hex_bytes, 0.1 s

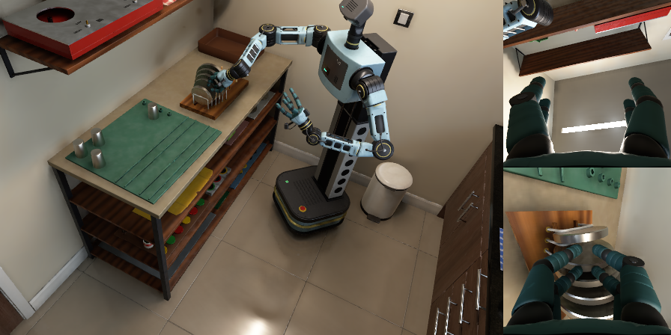R -95 1122 1661, -64 70 31, -64 -71 30, 13, tips 19 -14 131, 19 15 131, -19 14 131, -19 -15 131. L 241 961 1371, -68 -64 36, -32 -18 -93, 112, tips 19 66 131, 19 -66 131, -19 -66 131, -19 66 131. Base. Camera 2128, 7 72 69, 100 -10 0

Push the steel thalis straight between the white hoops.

80C7FE7FD800800800E25800800800800800800800800800800800800800800800800800800000800800800800800800800800800800800800800800800
